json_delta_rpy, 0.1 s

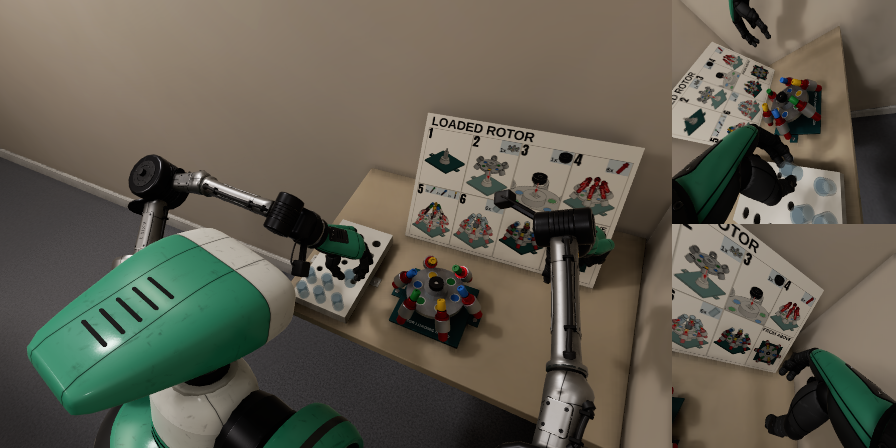R 647 -353 147, 0 -1 -100, 98 -20 0, 59, tips 15 10 124, 24 83 126, 6 84 125, -10 40 66, -21 39 59. L 459 -12 76, 1 8 -100, -71 70 5, 17, tips 15 -30 124, 24 -62 125, 6 -62 125, -10 -40 61, -21 -39 55. Base. Camera 85 -391 806, 47 49 -73, 62 -78 -12

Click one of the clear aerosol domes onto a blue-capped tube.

{"left": {"position": {"x": 7.5, "y": -13.6, "z": 10.9}, "rotation": {"roll": 2.7, "pitch": -0.6, "yaw": 3.0}, "grip": 0.02}}
